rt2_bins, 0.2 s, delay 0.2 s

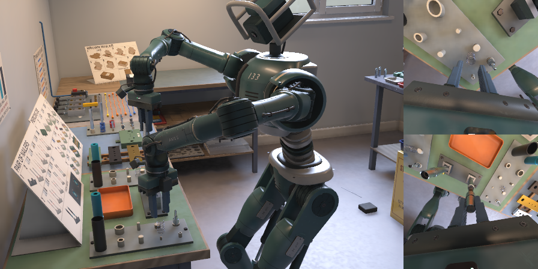R 461 -52 1035, 0 -1 -100, 64 -77 1, 18. L 460 210 860, 0 0 -100, -86 -51 0, 34. Base. Camera 581 1391 1498, -20 -92 -33, -98 22 -3

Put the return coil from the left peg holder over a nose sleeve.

0 128 128 128 128 128 128 255 128 128 128 128 128 128 177 128 128 128
